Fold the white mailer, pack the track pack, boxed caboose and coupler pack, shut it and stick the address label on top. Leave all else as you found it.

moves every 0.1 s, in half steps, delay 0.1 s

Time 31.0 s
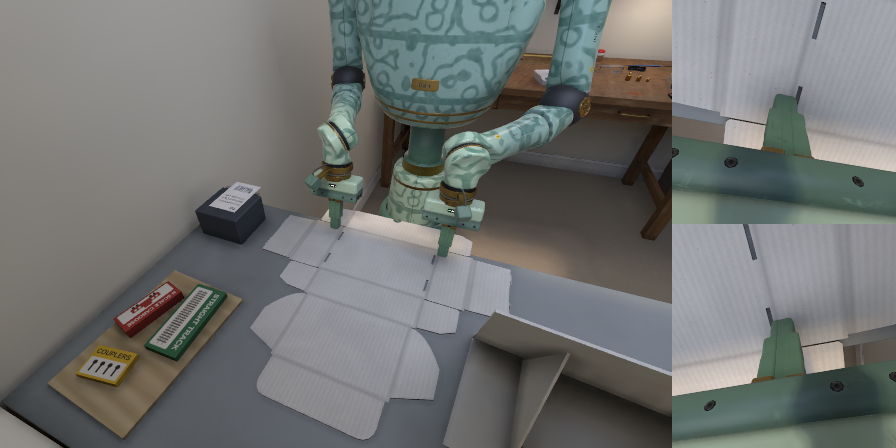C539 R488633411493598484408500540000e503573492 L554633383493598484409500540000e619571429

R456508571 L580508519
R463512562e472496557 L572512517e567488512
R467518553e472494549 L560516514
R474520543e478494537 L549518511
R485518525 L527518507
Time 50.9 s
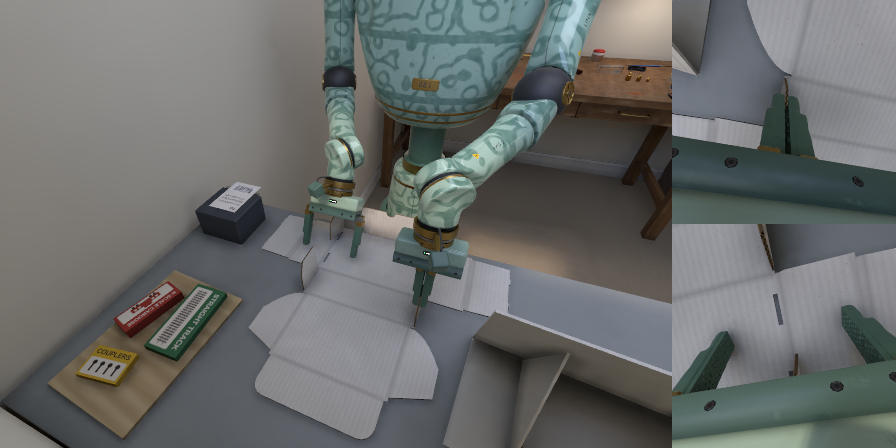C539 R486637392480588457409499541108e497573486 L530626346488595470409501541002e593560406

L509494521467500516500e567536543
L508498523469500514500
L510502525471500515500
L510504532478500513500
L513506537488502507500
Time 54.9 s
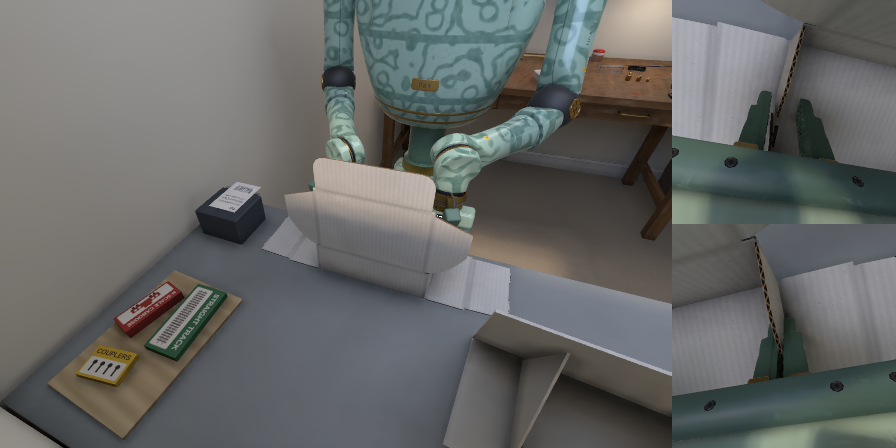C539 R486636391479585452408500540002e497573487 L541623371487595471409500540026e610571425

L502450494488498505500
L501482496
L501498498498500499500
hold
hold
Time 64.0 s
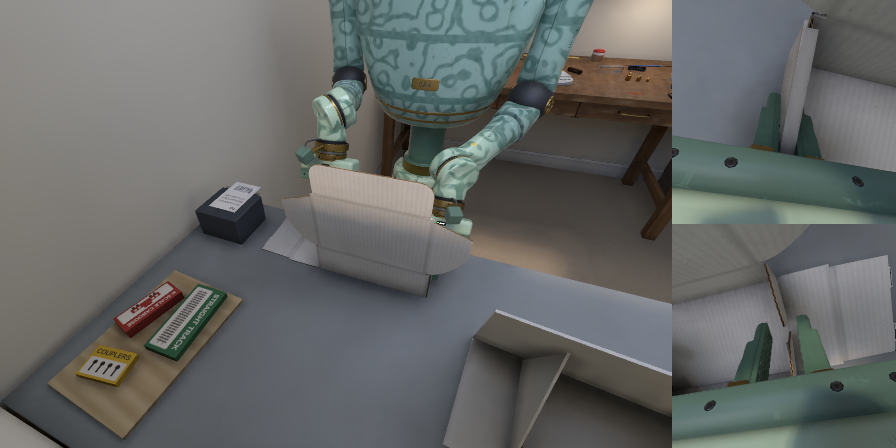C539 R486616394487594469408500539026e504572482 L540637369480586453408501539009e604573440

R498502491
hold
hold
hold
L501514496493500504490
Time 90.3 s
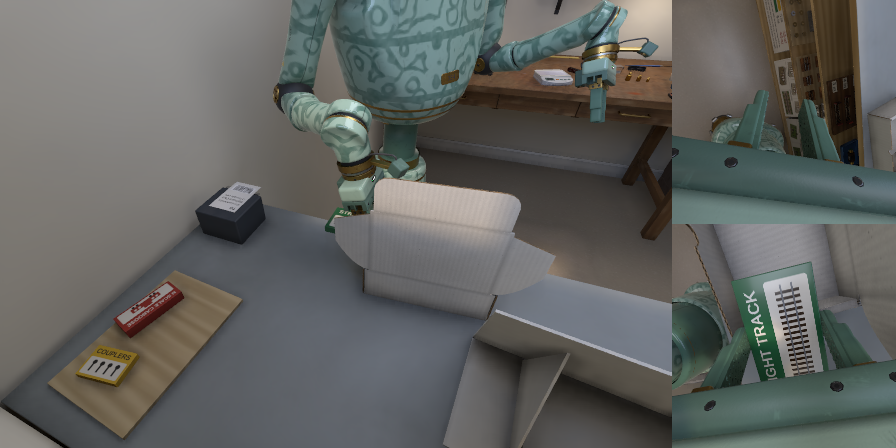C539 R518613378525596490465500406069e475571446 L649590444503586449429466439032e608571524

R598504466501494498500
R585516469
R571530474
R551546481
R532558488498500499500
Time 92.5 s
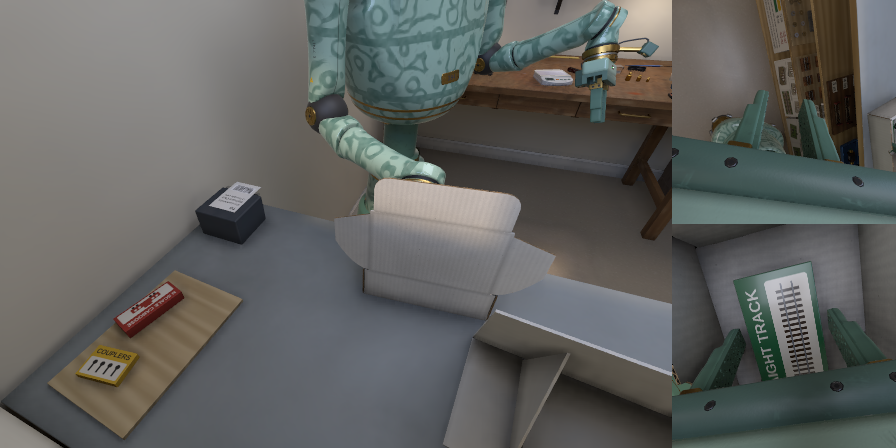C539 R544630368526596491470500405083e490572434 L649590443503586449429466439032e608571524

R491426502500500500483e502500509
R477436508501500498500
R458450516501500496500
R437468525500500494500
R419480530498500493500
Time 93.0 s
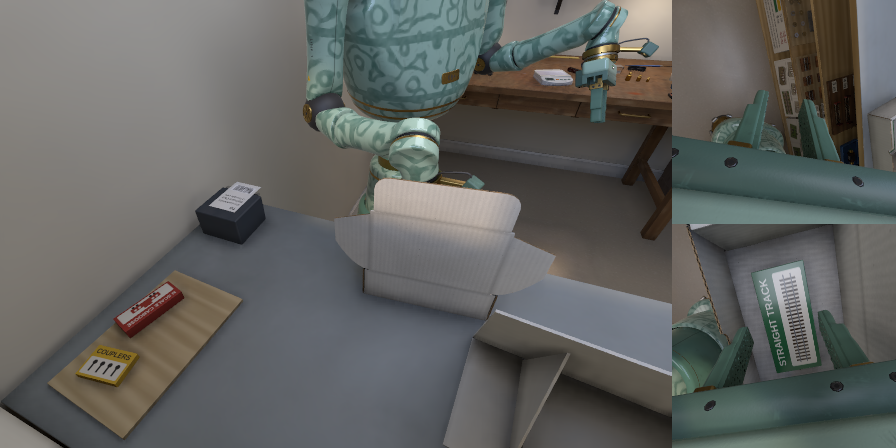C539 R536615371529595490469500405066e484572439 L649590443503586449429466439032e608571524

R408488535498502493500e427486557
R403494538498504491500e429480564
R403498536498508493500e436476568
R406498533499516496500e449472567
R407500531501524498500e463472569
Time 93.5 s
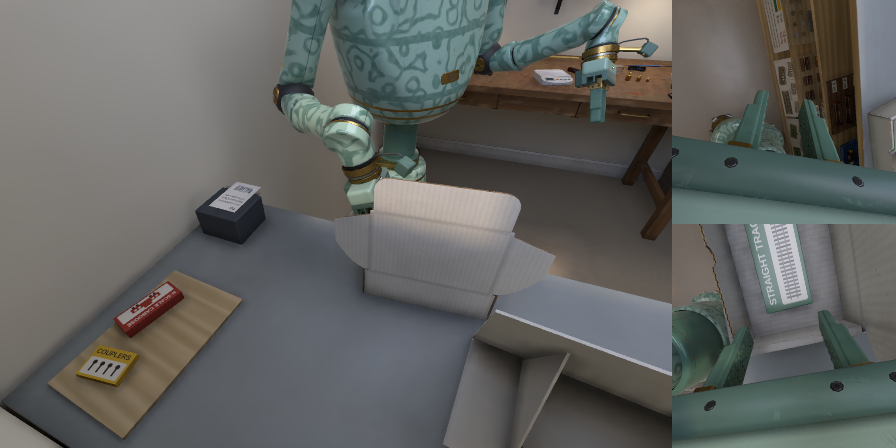C539 R513613380534593487465499406066e466567456 L649590444503586449429466439032e608571524

R410502528501530498500e476474568
R413502522500534500500
R417502515500538500500
R420504505499538502500
R421506495499538502500
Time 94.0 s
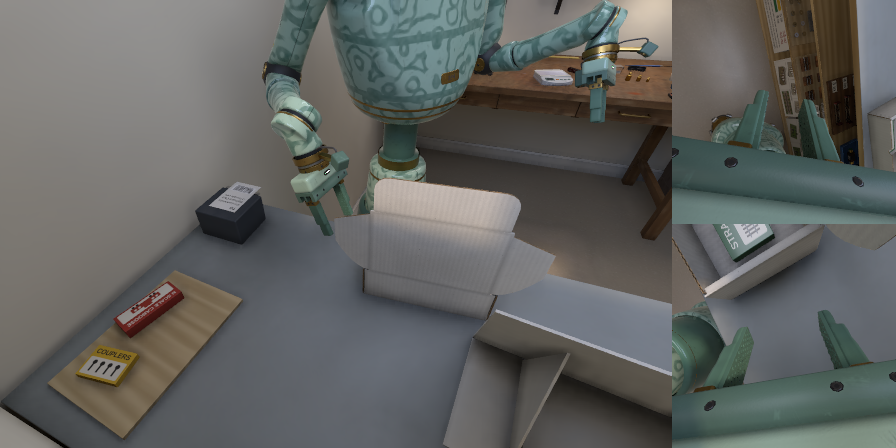C539 R487613385529593476436500423066e462560471 L649590444503586449429466439032e608571524

R426508484500538500500e506500508
R430510477500538500500e509506496
R431510471499538502500e507508488
R430508469499538502500e505508483
R430508469500538500500e504510478
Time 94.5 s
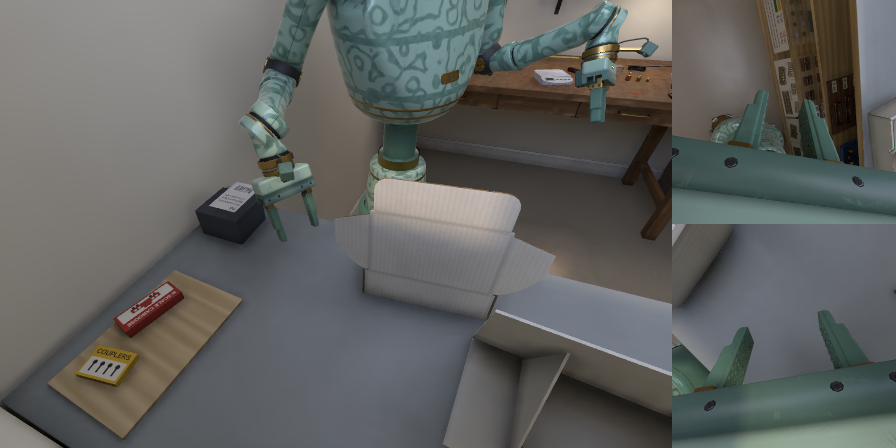C539 R468616379519593467413500451066e463561470 L649590444503586449429466439032e608571524

R429510471500538500500
R430510469499538502500
R428508468499538502500
R424508467499538502500
R421508469499538502500
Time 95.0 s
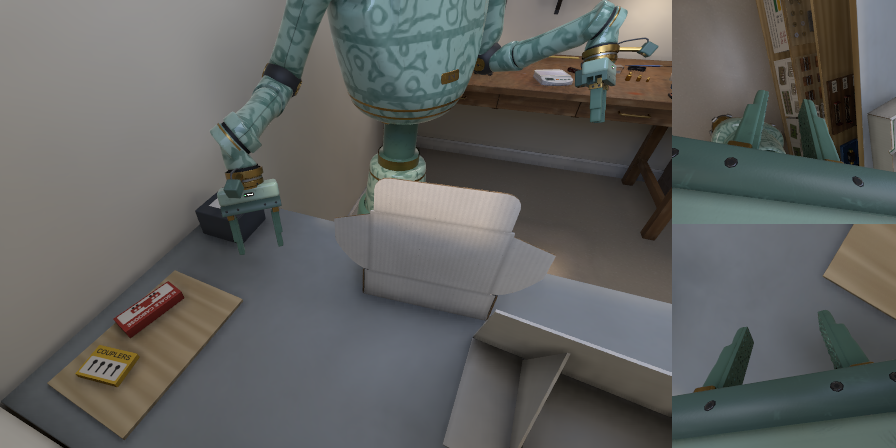C539 R448618371506593463401500484066e462563462 L649590444503586449429466439032e608571524

R420508466499538502500e498510454
R422510467500538500500
R422510467502538501500
R420508468501538502500
R420508468499538502500
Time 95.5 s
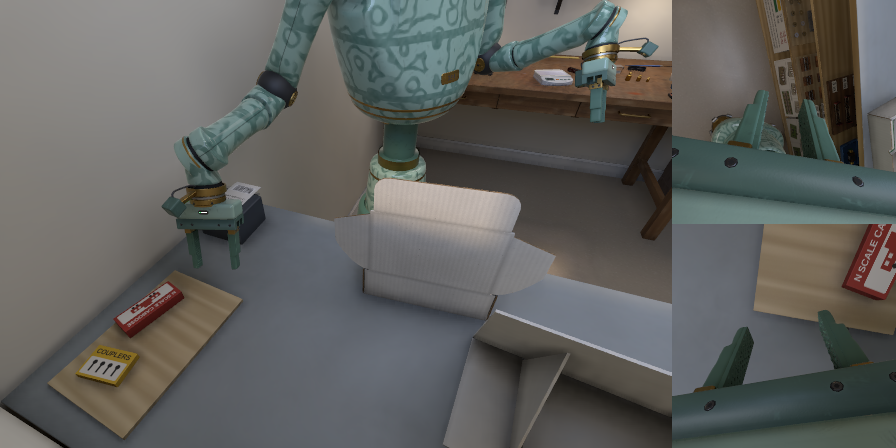C539 R429621363495593463401501516066e459565449 L649590444503586449429466439032e608571524

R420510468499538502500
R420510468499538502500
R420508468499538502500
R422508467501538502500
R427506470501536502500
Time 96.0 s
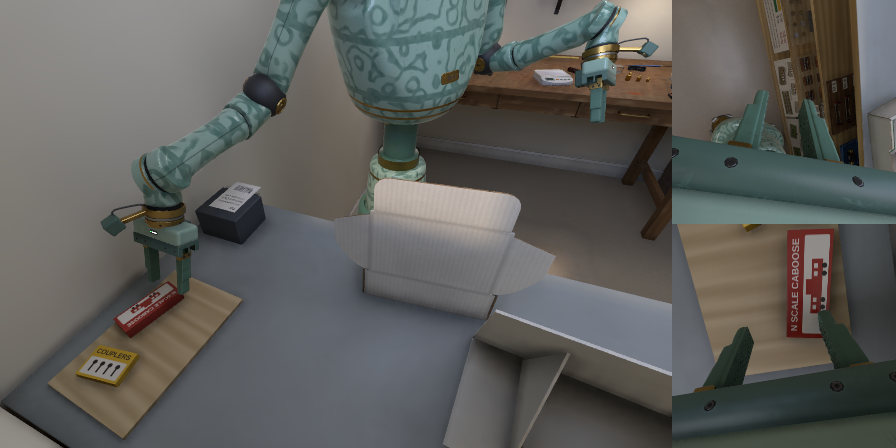C539 R407623354482593467413501550066e454561431 L649590444503586449429466439032e608571524

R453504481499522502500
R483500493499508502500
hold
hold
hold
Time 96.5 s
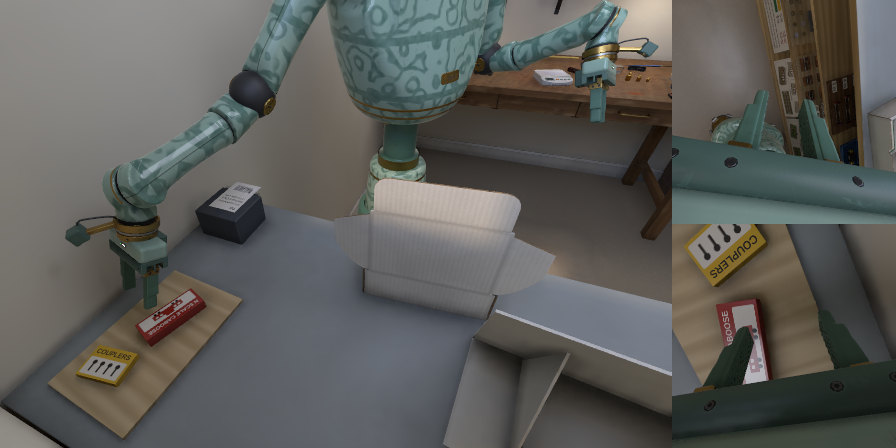C539 R399624351477593471421500561066e453558425 L649590444503586449429466439032e608571524

R522500487500504500500
R544500477500508500500
R555498473500510500500
R550498476500508500500
R529500485500506500500
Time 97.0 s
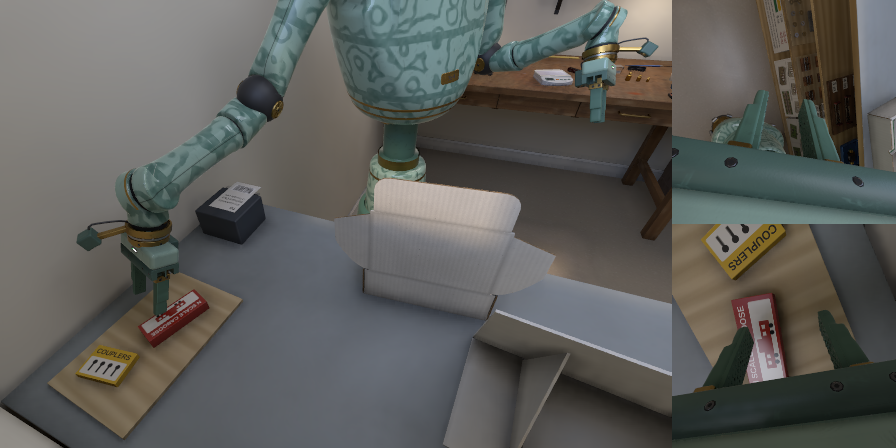C539 R408624346476593472425500566066e459561423 L649590444503586449429466439032e608571524

R510500494
R502500501500500500500
hold
R500502500
R503514495
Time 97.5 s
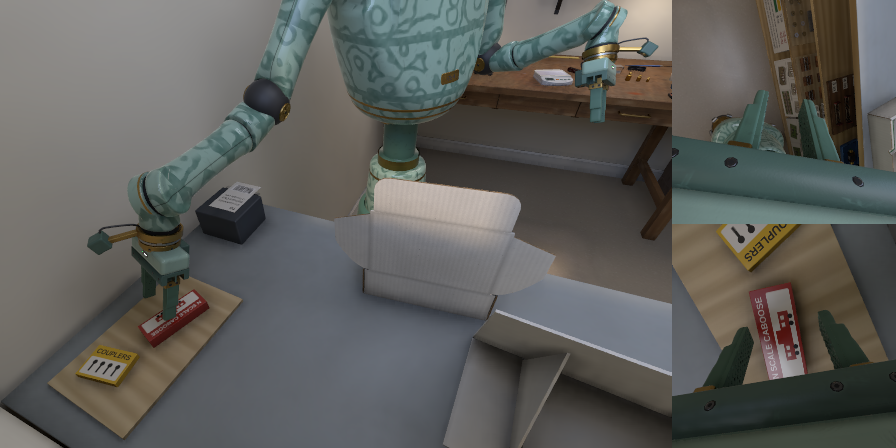C539 R410624345475593472426500567066e460562423 L649590444503586449429466439032e608571524

R509528490
R509536490500502500500
R506534491
R503532497
R502528501
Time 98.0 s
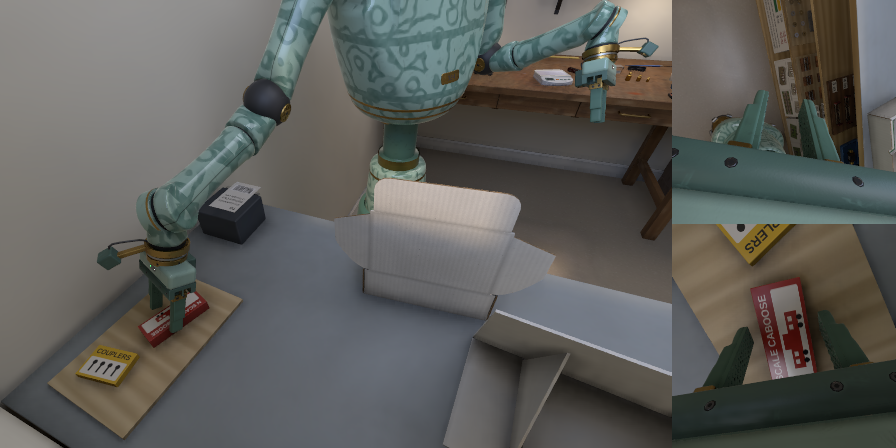C539 R412633343475593473426500568066e460560418 L649590443503586449429466439032e608571524

R502516501
R500504500
hold
R499500502500500500477
hold
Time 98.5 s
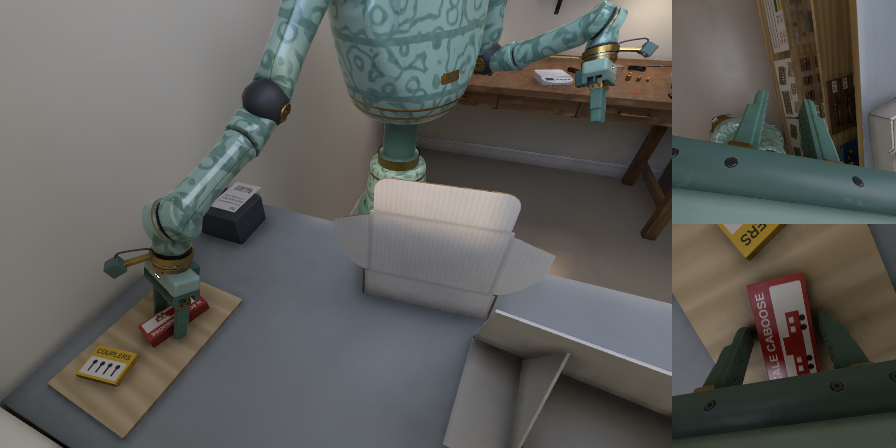C539 R412635343475593472426500567051e460560418 L649590444503586449429466439032e608571524

hold
hold
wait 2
R505476503500496500500
R512454507500492500500
R521450514500486500500
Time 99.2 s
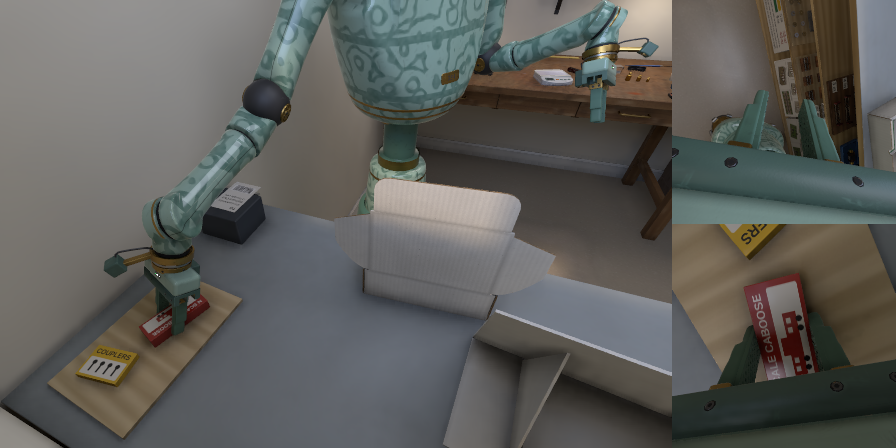C539 R414631344475593472424500565047e461562422 L649590443503586449429466439032e608571524

R532460521500480500500
R544472528500472500500
R555482535501466498500
R560486539501462498500
R560486539501462498500
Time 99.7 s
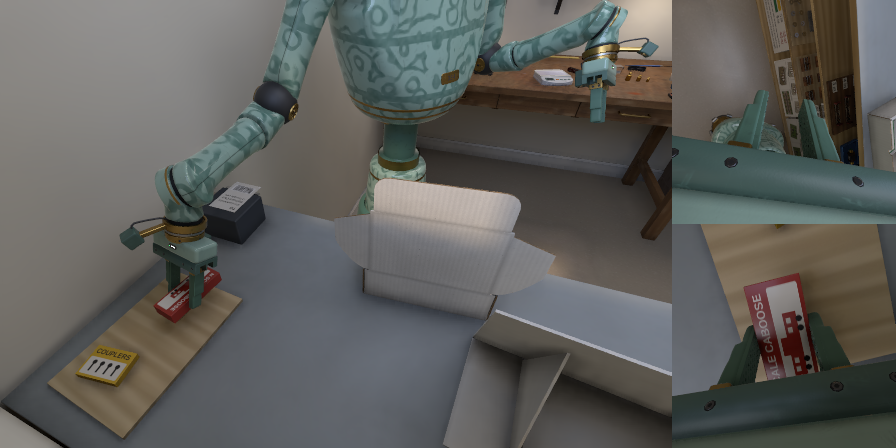C539 R426624352483593467410499543047e463566437 L649590444503586449429466439032e608571524

R560486539501462498500
R562486539498462499500e509502560
R561486541498462499500e507500558
R561486541501462498500e502496554
R561488541501462498500
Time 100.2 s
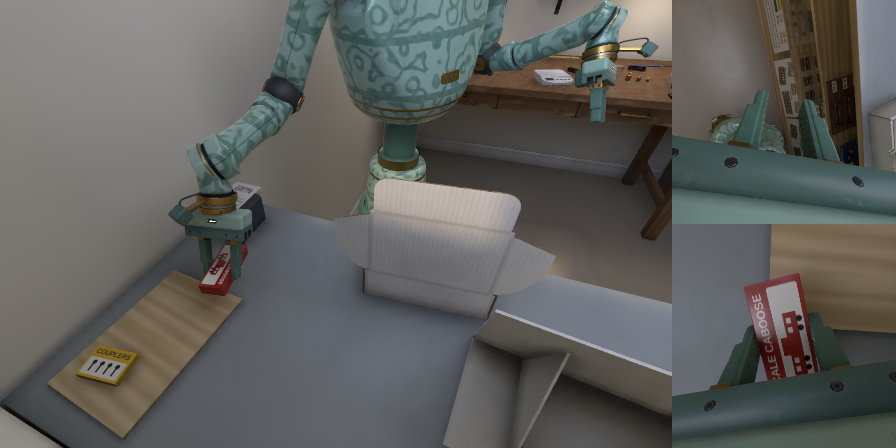C539 R442620363496593463400499510047e465567453 L649590444503586449429466439032e608571524

R559488541501462498500
R560486539501462498500
R562488537501460498500
R563490536500460500500
R563490534500462500500
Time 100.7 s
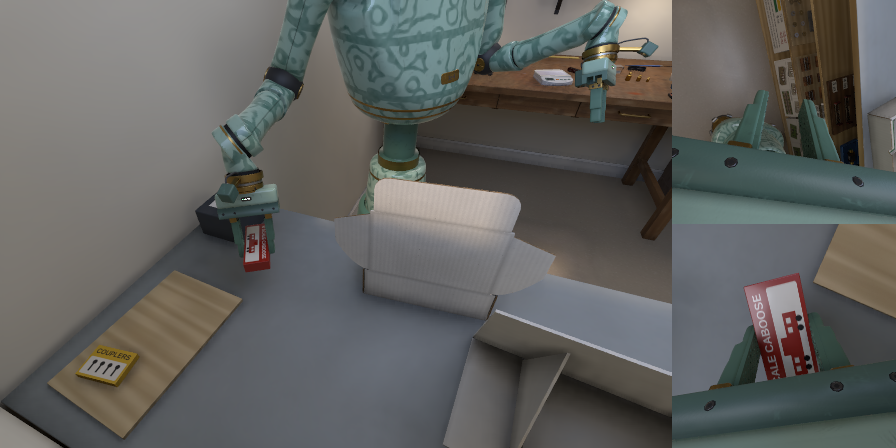C539 R456617372508593464402499478047e463563465 L649590444503586449429466439032e608571524

R564490532501462498500e499490527
R564490530501462498500e500492523
R562490531501462498500e497490520
R562490531501462498500
R563492529501462498500
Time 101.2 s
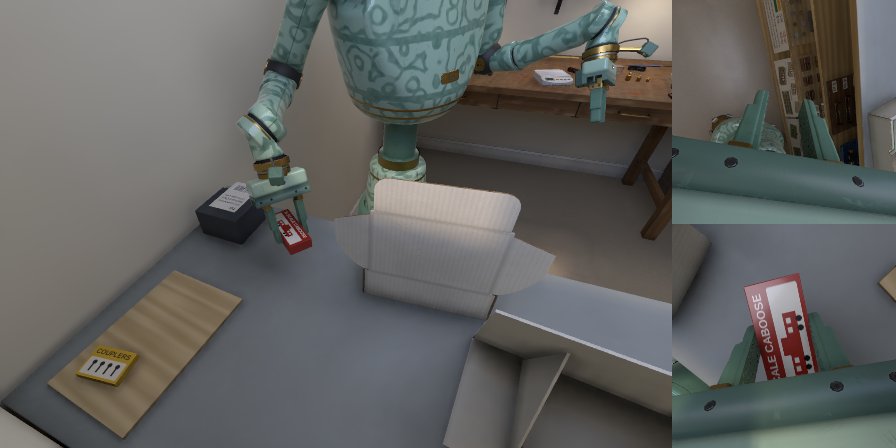C539 R473615381520593469416500446047e462560471 L649590444503586449429466439032e608571524

R566492526501464498500
R568492518500464500500
R570494509500462500500e496508482
R573494497501462498500e501514465
R576496487501462498500
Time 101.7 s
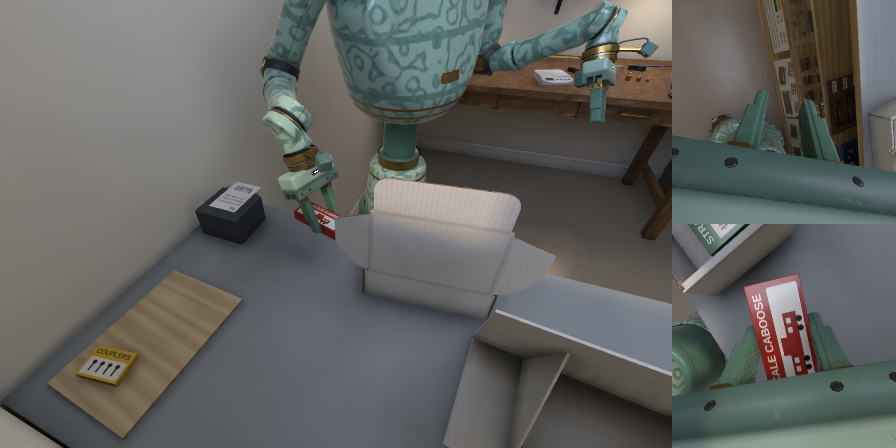C539 R493613385530593478443500418047e461561468 L649590444503586449429466439032e608571524

R580496480500464500500
R583498475500468500500
R586498471501474498500e530528436
R589498470501480498500
R594498467500488500500
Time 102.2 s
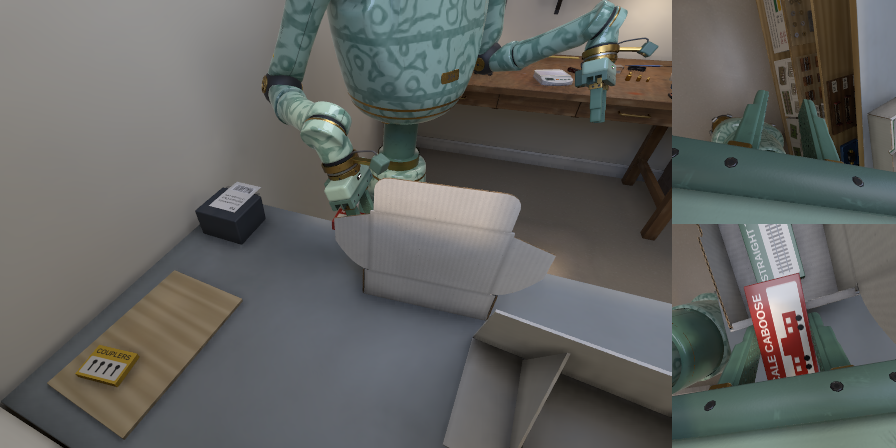C539 R516613379535593488467500406047e467568451 L649590444503586449429466439032e608571524

R594500465500494500500
R590510466e566520454
R581520470e565514466
R562534477498500499500e550508476
R542546484e533504484
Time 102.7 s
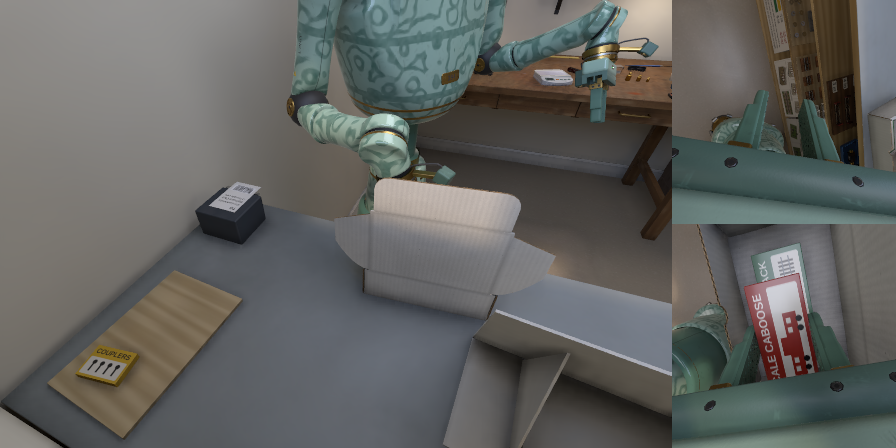C539 R538618370535593489470500405047e483572439 L649590443503586449429466439032e608571524

R523556492e519504493
R511560497e509502498
R504556501e504500501
R499546502e502500501
R496526501e499500502
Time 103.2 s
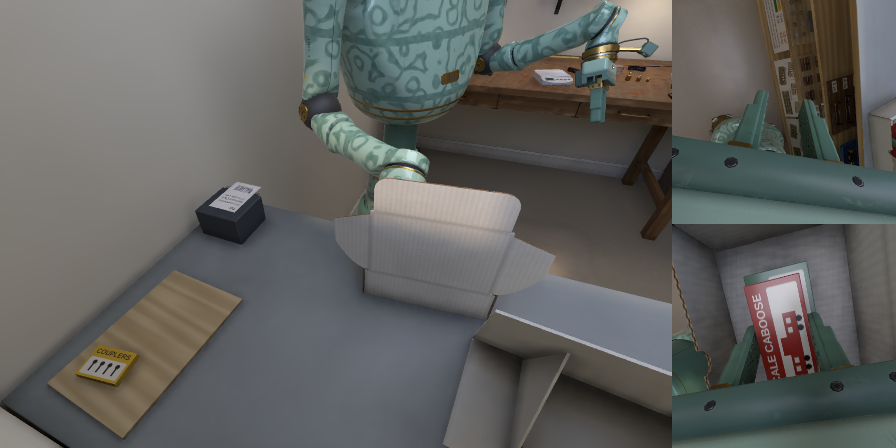C539 R542632369535593489470500405047e486572437 L649590444503586449429466439032e608571524

hold
hold
hold
R500500500500500500514
hold
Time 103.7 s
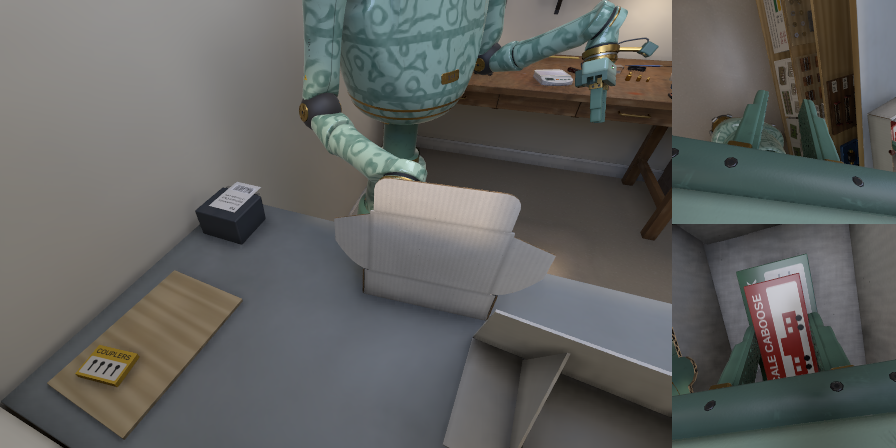C539 R542633369536593488470500405048e486572437 L649590444503586449429466439032e608571524

hold
hold
R500494500
R500464500
R498434501
R491426504501500498500
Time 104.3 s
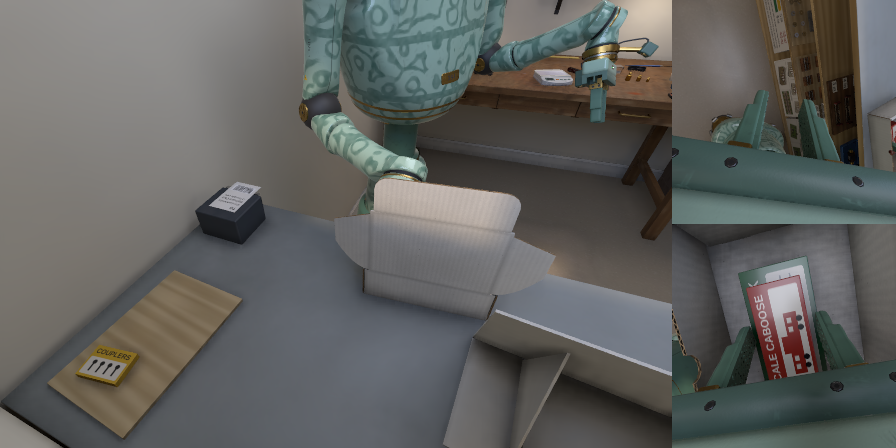C539 R542626369536593488470500405061e485572438 L649590443503586449429466439032e608571524

R479434509499500496527
R461448514498500491500
R442460522497500487500e448490540
R421476531494500482500e434482559
R407488537493500480510e424474573
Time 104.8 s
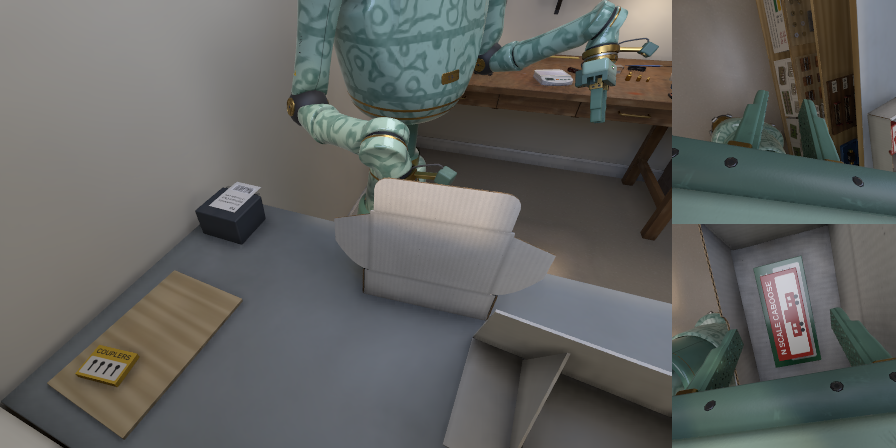C539 R529613374544589486469500405088e473570447 L649590443503586449429466439032e608571524

R401494538493504481500e427466578
R397496536494510484500e439462579
R395498536497516489500e456460579
R394500534498524493500e471462577
R394502525499532496500e485466571
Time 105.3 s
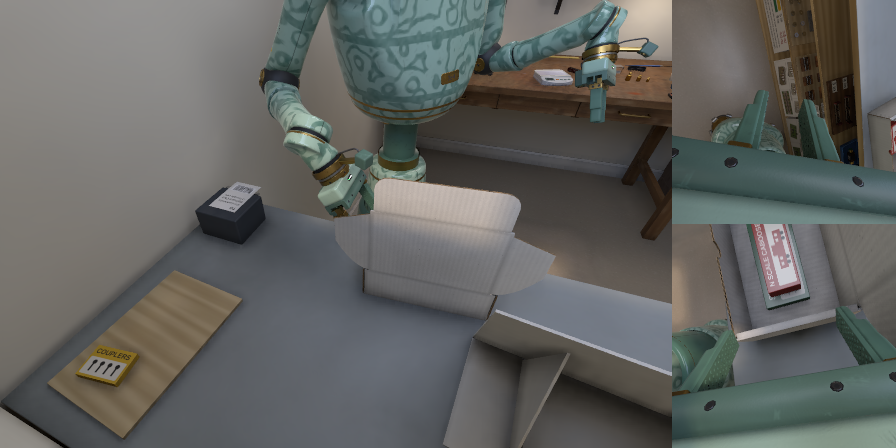C539 R502612383553581476459500409098e459560468 L649590444503586449429466439032e608571524

R396504516499536498500e495472559
R398506502500538500500e500480539
R400510488499538502500e499490518
R404510470499538502500e499500498
R406512456500538500500e499508481
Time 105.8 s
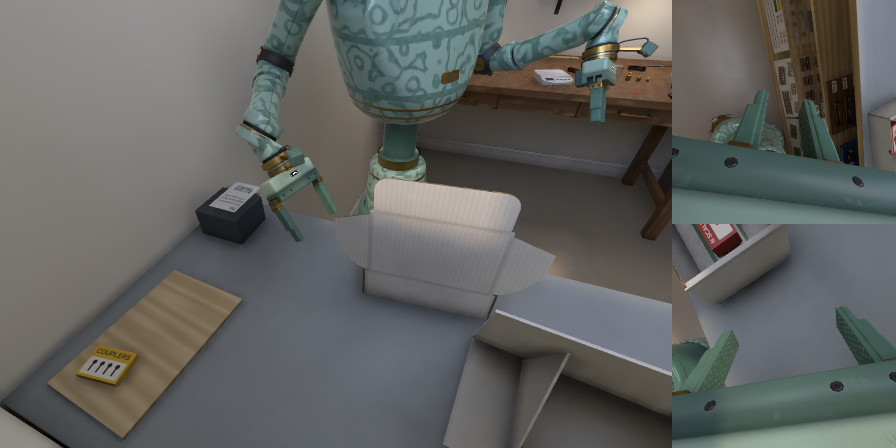C539 R475614382542581459430500428098e458556476 L649590444503586449429466439032e608571524

R408510448500538500500e498512470
R408508448501538502500e495514465
R409502445501538502500
R410494443499536502500
R411484437499534502500
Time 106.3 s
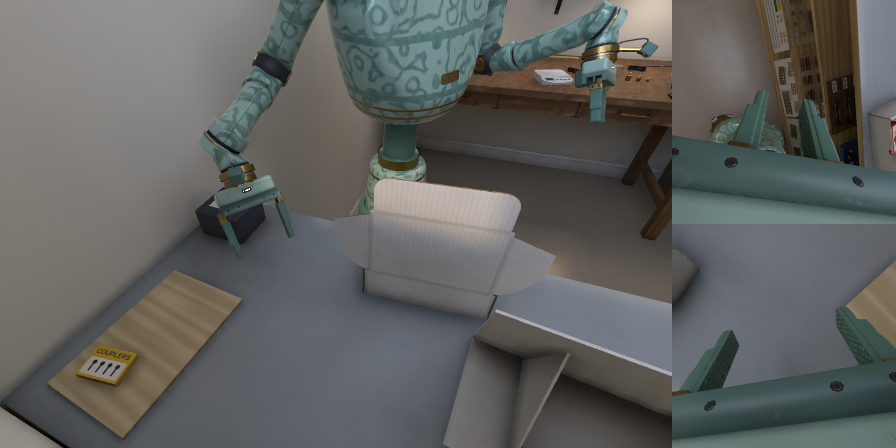C539 R453615369528581448412501453098e455558466 L649590444503586449429466439032e608571524

R412478435499532502500e478502442
R413472431499530502500e478500436
R413468431500530500500e475496433
R415468432500530500500e473490431
R413468429499530502500e474486427
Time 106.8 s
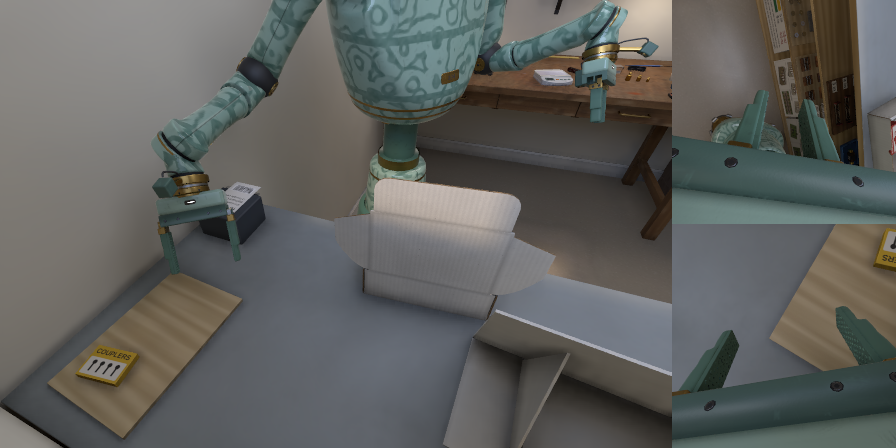C539 R427608350511581442401501483098e448557449 L649590444503586449429466439032e608571524

R413466429501530502500e475482423
R415466432501530502500e478478420
R415468432499530502500
R413466431499530502500
R413466431499530502500
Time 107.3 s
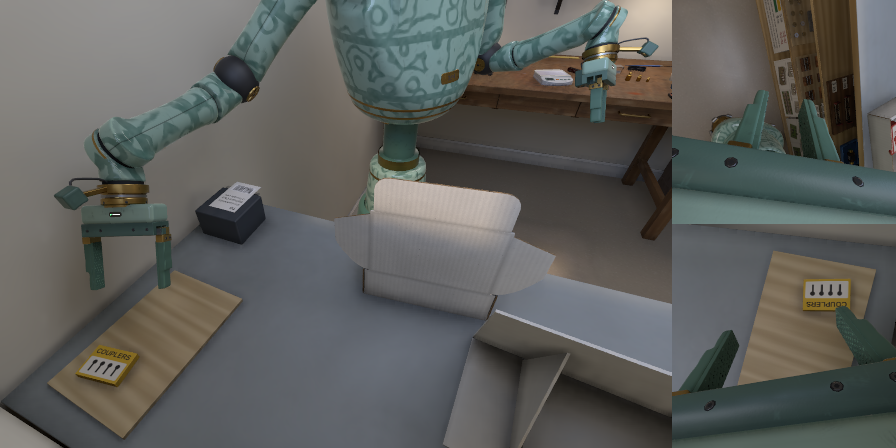C539 R406600333496581441400501507098e442550428 L649590444503586449429466439032e608571524

R418468435501528502500
R449478459501518502500
hold
hold
hold
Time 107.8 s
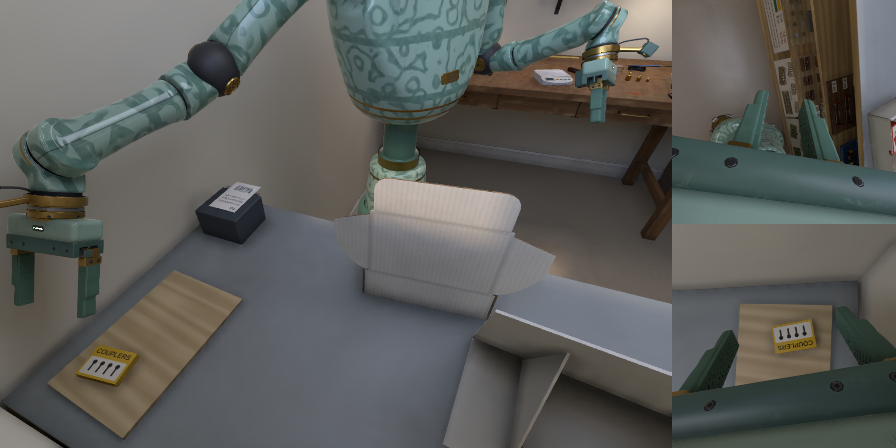C539 R393595323486581443403500523098e440543415 L649590444503586449429466439032e608571524

L500500500
R499508498e500508500 L500508500e521500520
R500522500e498520499 L500522500e545506539
R501536502e498534501 L500536500e555514544
R500546500e500540500 L500546500e553516543
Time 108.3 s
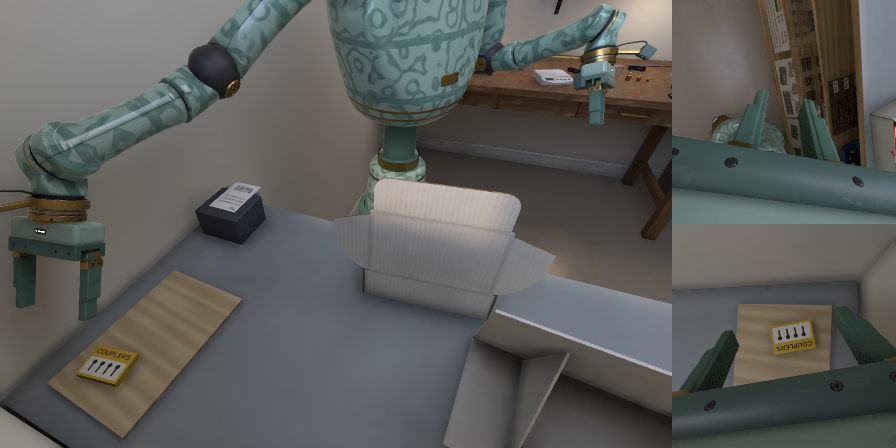C539 R393600323486581443403500523098e440547415 L649595443503586449429466438032e615573530

R498552499e501542496 L499554502e547516540
R498548499e501542498 L499550502e542518530
R500542500e499542502 L500542500e536522522
R502540501e499542502 L500540500e535520518
R500542500e500540500 L500542500e535518518
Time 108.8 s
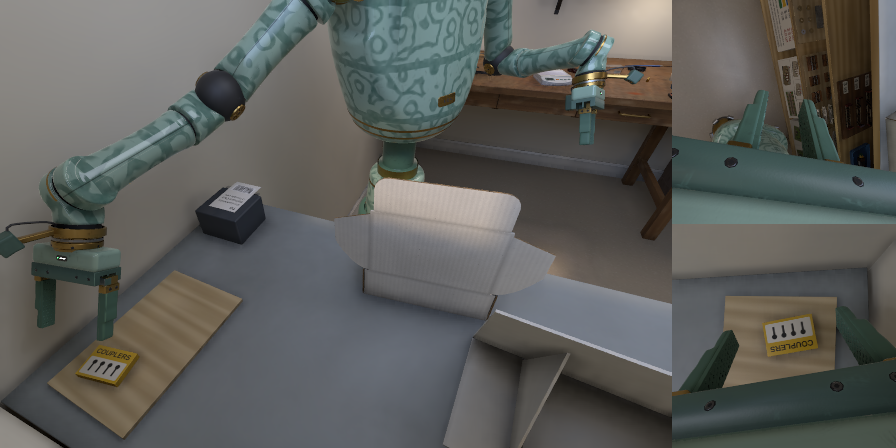C539 R393612323486581443403500523098e440558414 L649608444503586449429466438032e626578538

R500542500e500540500 L500542500e535516516
R500538500e499540502 L498540499e538514514
R499538502e499540502 L499536502499500502500e541510515
R499530502e497538503 L499528502e548504513
R500516500e495526505 L500516500e547490511
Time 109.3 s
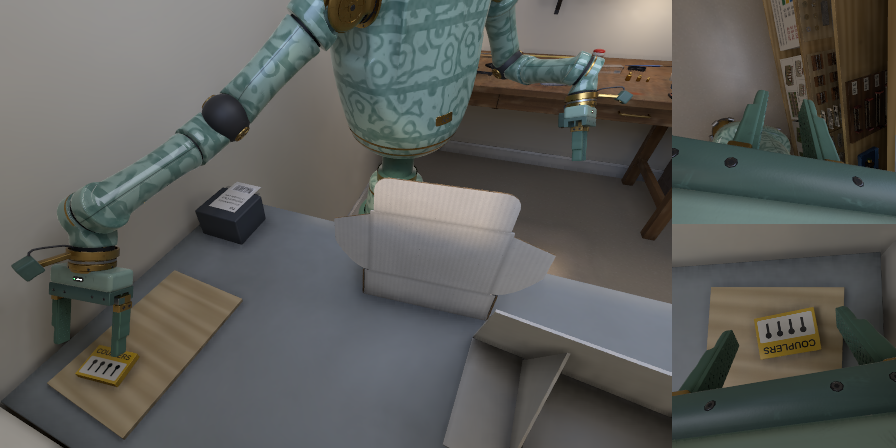C539 R392623323486581443403500523098e440569415 L649618444503586449429466438032e637581542

Le533484507
hold
hold
hold
hold
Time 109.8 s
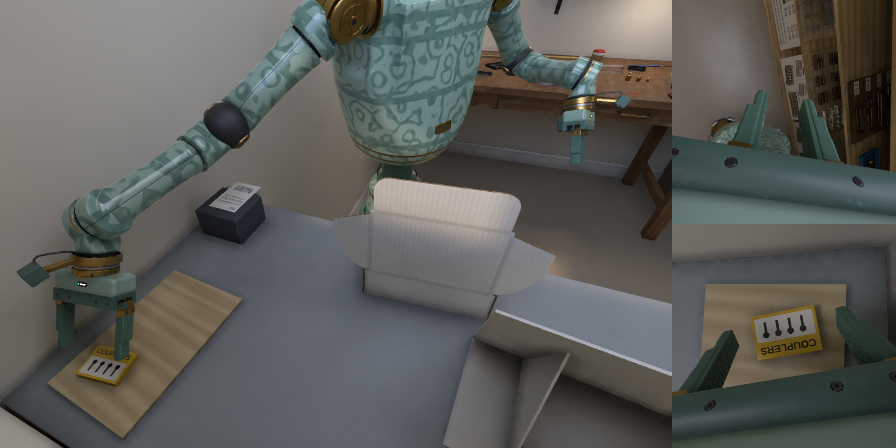C539 R392623323486581443403500523098e439570415 L649618444503586449429466438032e641579543

R504524501
R506548500
R504554499500502500500
R502544499
R502526501
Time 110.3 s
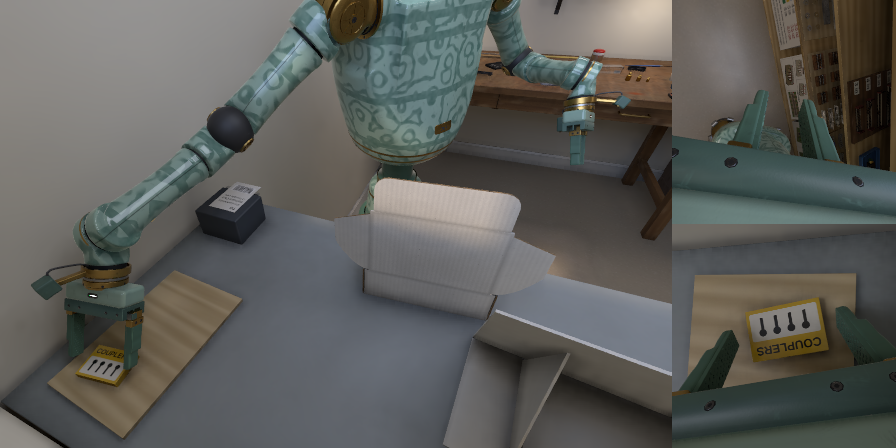C539 R393633323486581443403500524098e442572411 L649619443503586449429466438032e641579543

hold
hold
R499502502500500500477
hold
hold
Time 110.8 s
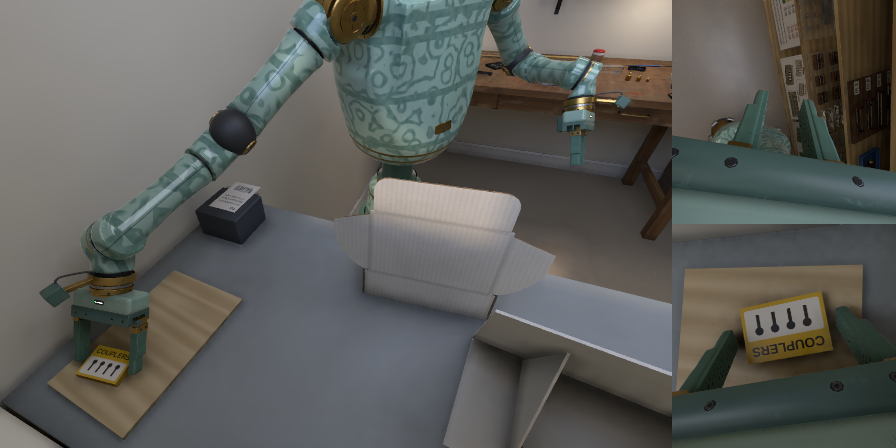C539 R393634323486581443403500524079e443572411 L649619444503586449429466438032e641579543

hold
hold
R500502500
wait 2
R500496500 L498494499e512482503
R500484500e498478499 L498480499e532450504
R500464500e496462501 L500464500e542424505
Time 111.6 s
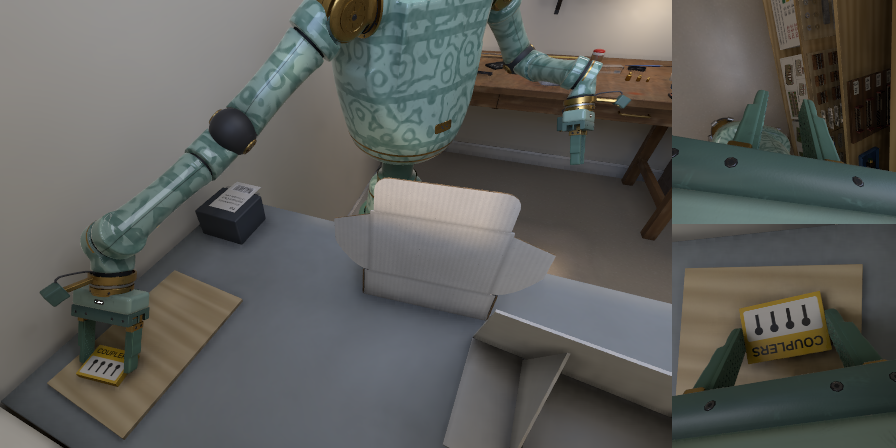C539 R393633323486581443403500524078e442570411 L649617443503586449429466438032e644574543

R500452500e495454503 L501454502e540414505
R500448500e495454505 L501450502e535416501
R499454502e495456503 L499456502e529424500
R499468502e499458498 L500468500e519434499
Re501474496 Le515456498
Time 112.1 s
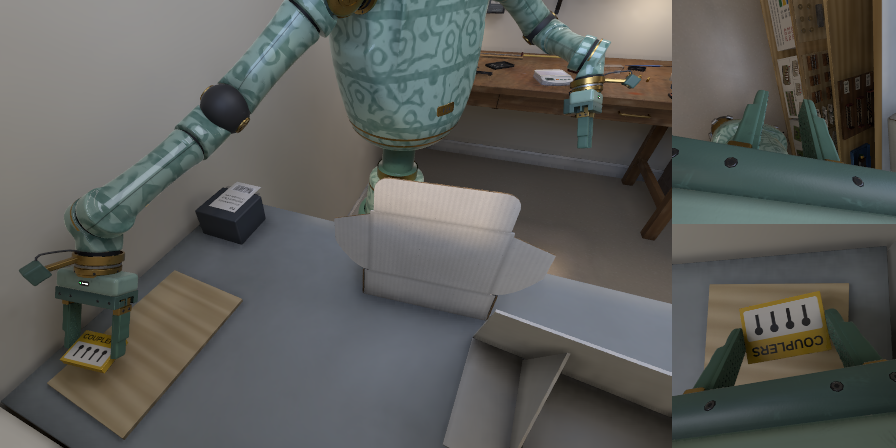C539 R393621323486581443403500524078e441558412 L649605443503586449429466438032e652554544

R500496500
hold
hold
R500498500
R506498502500498500500 L499498502
R538496506498486499500
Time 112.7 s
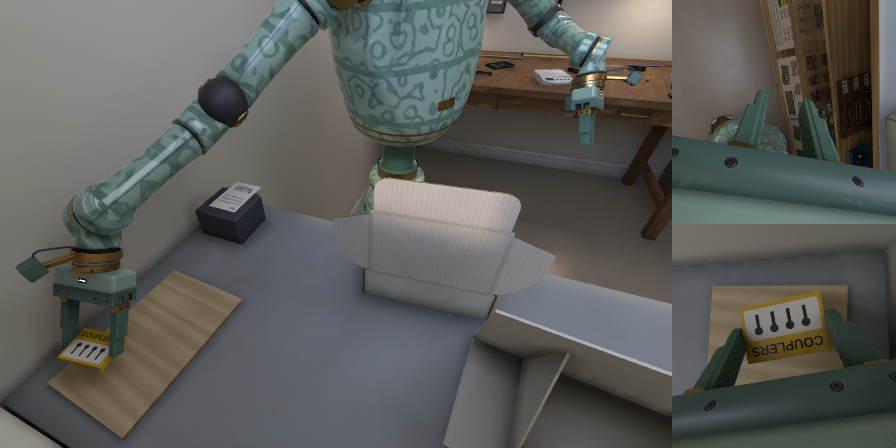C539 R394621323486581443403500524078e441557412 L649605444503586449429466439032e653551544

R576496516496472499500
R596494522494464498500
R602492521495460497500
R603492519497460497500
R601494519497460497500
